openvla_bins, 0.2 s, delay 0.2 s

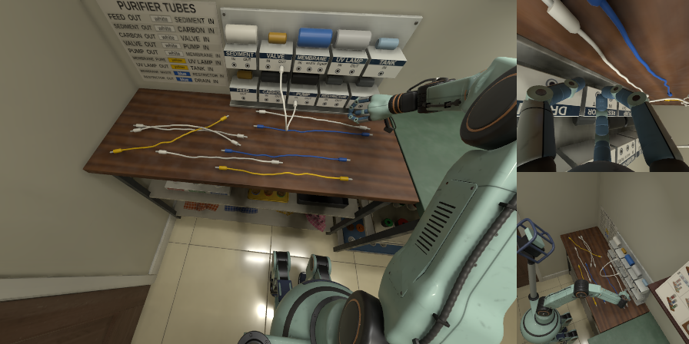R 372 -236 701, -43 -13 89, -90 15 -41, 18, tips 0 -37 146, 6 3 146, -7 2 145. Base. Head 6 60. Camera 565, 0 -50 -87

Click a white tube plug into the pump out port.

132 126 128 131 150 165 27 128 128 128 128 128 128 128 128 128 128 128 128 128 128
